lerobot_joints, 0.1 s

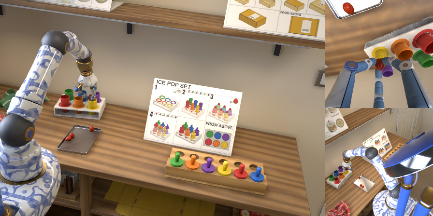R joints 7 42 11 82 -13 42 -39, 665 5 127, 26 -1 -97, 65 74 17, 18, tips 0 -16 146, 15 9 146, -16 9 146. Torso joints 582. Base. Camera -800 -649 957, 86 17 -48, 23 -97 8
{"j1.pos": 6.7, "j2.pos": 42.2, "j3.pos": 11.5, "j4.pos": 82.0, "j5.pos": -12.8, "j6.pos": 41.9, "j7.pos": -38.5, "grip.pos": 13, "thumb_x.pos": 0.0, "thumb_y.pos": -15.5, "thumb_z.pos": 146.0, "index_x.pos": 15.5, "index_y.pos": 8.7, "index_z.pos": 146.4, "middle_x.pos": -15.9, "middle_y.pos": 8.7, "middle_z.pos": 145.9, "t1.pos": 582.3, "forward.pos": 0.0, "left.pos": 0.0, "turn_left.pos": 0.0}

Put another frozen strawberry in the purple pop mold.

{"j1.pos": 4.7, "j2.pos": 49.0, "j3.pos": 11.6, "j4.pos": 66.1, "j5.pos": -12.7, "j6.pos": 50.5, "j7.pos": -39.2, "grip.pos": 2, "thumb_x.pos": 0.0, "thumb_y.pos": -8.5, "thumb_z.pos": 143.0, "index_x.pos": 5.2, "index_y.pos": 2.1, "index_z.pos": 141.4, "middle_x.pos": -6.2, "middle_y.pos": 4.0, "middle_z.pos": 141.2, "t1.pos": 582.2, "forward.pos": 0.0, "left.pos": 0.2, "turn_left.pos": 0.0}
